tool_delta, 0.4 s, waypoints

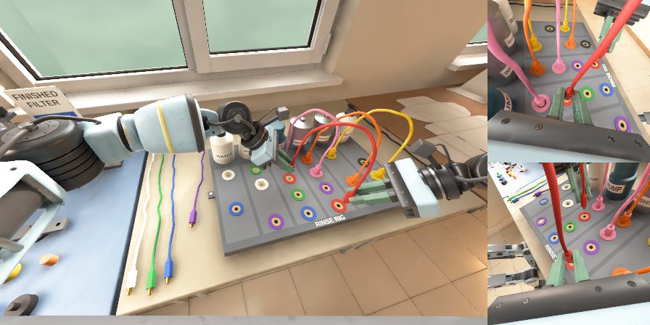R 267 344 203, -73 66 18, 24 0 97, 16. L 127 345 300, 73 67 -10, -15 2 -99, 16. Base. Head 0 48. Camera 435, 0 74 67, 100 0 0

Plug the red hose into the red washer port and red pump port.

R497500506499499499484 L498501506500499500484 B500500500 E500500
